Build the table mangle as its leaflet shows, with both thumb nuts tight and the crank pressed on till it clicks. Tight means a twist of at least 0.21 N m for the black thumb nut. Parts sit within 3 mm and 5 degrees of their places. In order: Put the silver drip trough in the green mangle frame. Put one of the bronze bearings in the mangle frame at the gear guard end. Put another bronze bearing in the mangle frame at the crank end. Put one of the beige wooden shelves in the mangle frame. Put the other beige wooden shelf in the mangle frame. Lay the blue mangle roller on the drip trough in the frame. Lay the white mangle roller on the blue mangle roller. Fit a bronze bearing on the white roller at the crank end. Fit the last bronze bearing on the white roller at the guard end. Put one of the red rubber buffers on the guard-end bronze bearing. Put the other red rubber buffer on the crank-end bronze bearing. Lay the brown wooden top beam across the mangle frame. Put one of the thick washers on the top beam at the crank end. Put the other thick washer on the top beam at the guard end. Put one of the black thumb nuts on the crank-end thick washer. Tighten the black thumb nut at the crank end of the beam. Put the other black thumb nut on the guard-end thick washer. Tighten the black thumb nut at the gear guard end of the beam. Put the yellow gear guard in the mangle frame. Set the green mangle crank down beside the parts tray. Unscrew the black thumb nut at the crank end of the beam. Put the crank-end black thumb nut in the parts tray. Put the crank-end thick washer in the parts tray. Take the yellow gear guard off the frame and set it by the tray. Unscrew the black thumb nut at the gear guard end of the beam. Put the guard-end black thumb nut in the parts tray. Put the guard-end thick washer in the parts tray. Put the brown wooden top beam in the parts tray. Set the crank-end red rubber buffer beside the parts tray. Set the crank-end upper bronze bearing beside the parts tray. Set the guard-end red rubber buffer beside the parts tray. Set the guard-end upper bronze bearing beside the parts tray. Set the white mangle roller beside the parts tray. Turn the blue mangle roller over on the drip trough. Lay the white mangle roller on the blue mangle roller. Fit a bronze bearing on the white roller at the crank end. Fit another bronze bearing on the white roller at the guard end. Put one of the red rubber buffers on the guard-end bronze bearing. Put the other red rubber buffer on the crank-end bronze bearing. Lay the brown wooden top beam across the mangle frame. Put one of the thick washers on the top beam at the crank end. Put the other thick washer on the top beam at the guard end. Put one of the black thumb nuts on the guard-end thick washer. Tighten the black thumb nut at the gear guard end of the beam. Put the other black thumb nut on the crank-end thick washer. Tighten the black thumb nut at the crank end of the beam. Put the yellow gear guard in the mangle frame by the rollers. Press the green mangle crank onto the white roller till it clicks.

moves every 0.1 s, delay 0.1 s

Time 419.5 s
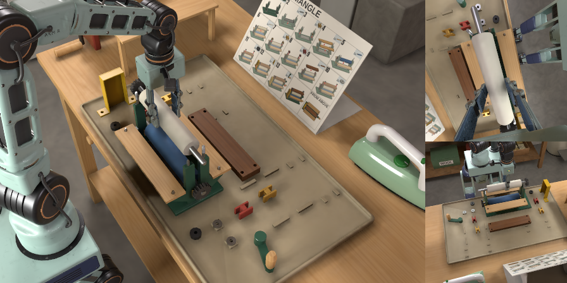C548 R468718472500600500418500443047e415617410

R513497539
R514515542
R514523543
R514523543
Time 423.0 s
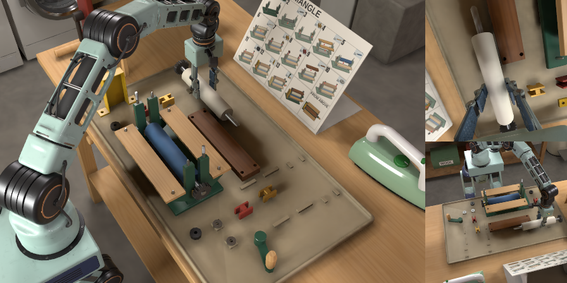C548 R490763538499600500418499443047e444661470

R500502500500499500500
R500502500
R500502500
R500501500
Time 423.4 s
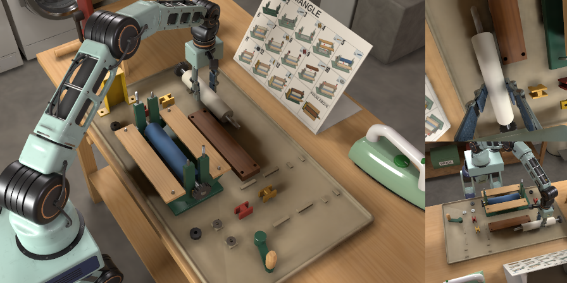C548 R490765538499600500418499443047e445663470

R500500499
R500499499
hold
hold
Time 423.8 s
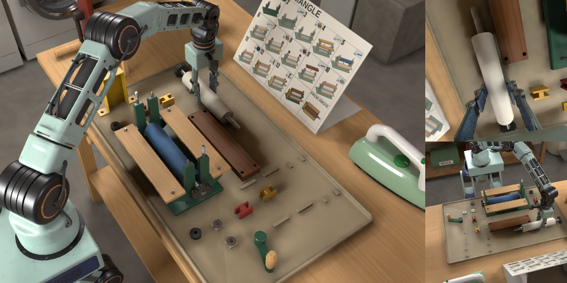C548 R490766538500600500418499443047e445663470

R500501499500500501517
hold
hold
hold
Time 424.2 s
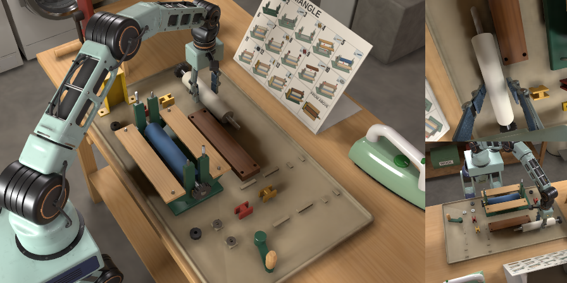C548 R490766538499600499418499443064e445663470

hold
hold
R500495500
R500486499
R499474495
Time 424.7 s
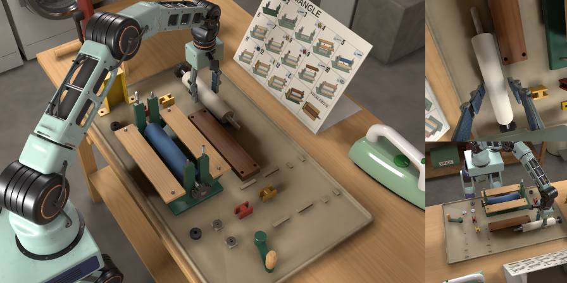C548 R490764538499600500418499443064e445662470

R496464487
R493463475500500500485
R491470463
R489480455
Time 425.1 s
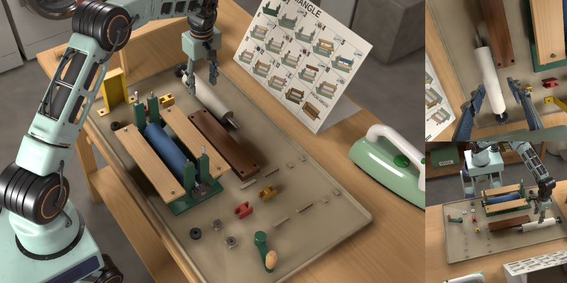C548 R487748525499600500418500443049e440647461

R488488451
R487493449499501501500
R486495448
R487494450
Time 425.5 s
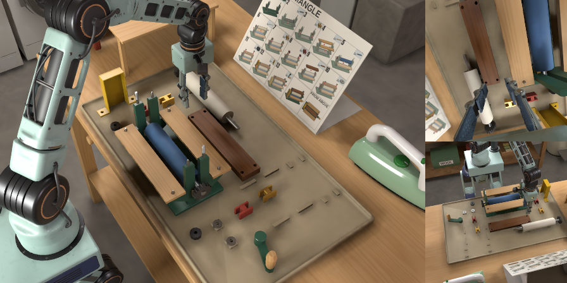C548 R482745506499600500418499443049e434633446

R487494450
R487494449
R487495449
R488495453
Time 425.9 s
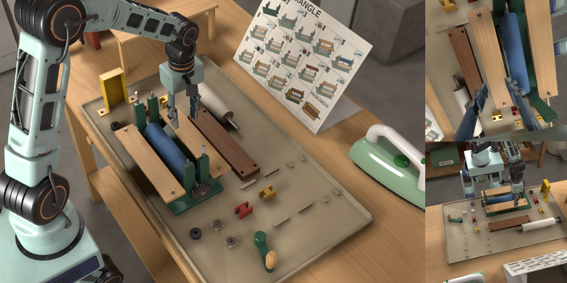C548 R475743481499600501418500443049e427623430

R489495457
R491496465
R494498474
R496500484
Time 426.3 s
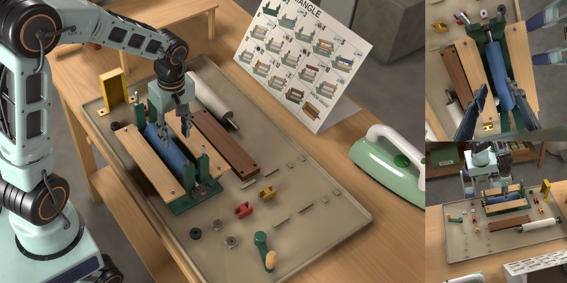C548 R472741468499600500418499443049e422619419

R498501491
R499502496
R500502498
hold
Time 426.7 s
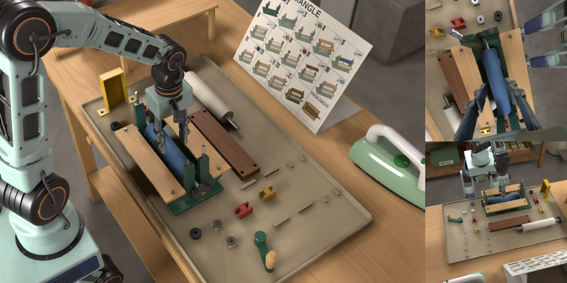C548 R471742466499600500418499443049e421619418

R500501500
hold
hold
hold
hold
